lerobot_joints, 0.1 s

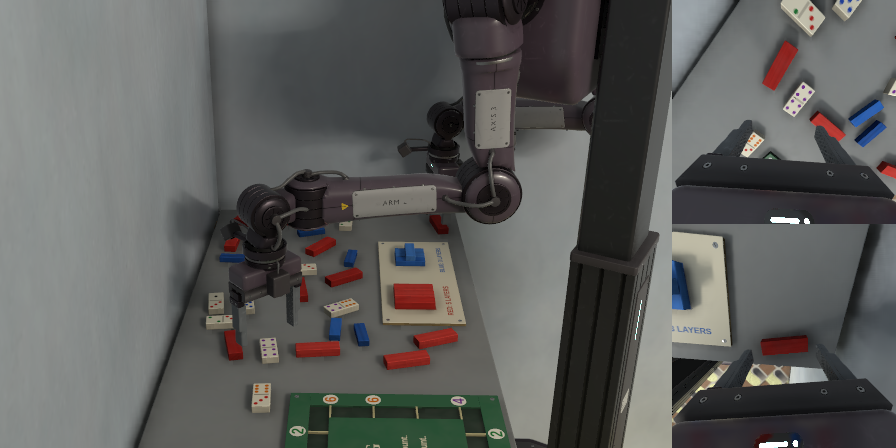R joints -21 5 5 105 -46 -81 3, 319 -217 44, 0 0 -100, 65 -76 0, 90. L joints -7 -5 34 100 27 -91 99, 322 439 76, 0 0 -100, -34 -94 0, 90. Torso joints 859. Base. Camera -407 1426 813, 47 -78 -41, -85 -52 0
{"right_j1.pos": -20.9, "right_j2.pos": 4.6, "right_j3.pos": 4.7, "right_j4.pos": 104.6, "right_j5.pos": -46.2, "right_j6.pos": -81.4, "right_j7.pos": 2.9, "right_grip.pos": 82, "left_j1.pos": -7.4, "left_j2.pos": -4.5, "left_j3.pos": 33.9, "left_j4.pos": 99.5, "left_j5.pos": 26.8, "left_j6.pos": -90.8, "left_j7.pos": 99.3, "left_grip.pos": 82, "t1.pos": 859.0, "forward.pos": 0.0, "left.pos": 0.0, "turn_left.pos": 0.0}

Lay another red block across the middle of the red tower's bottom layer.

{"right_j1.pos": -20.7, "right_j2.pos": 5.0, "right_j3.pos": 4.3, "right_j4.pos": 104.2, "right_j5.pos": -46.0, "right_j6.pos": -81.1, "right_j7.pos": 3.0, "right_grip.pos": 82, "left_j1.pos": -7.3, "left_j2.pos": -4.5, "left_j3.pos": 33.9, "left_j4.pos": 99.5, "left_j5.pos": 26.8, "left_j6.pos": -90.8, "left_j7.pos": 99.3, "left_grip.pos": 82, "t1.pos": 859.0, "forward.pos": -0.1, "left.pos": 0.1, "turn_left.pos": 0.0}
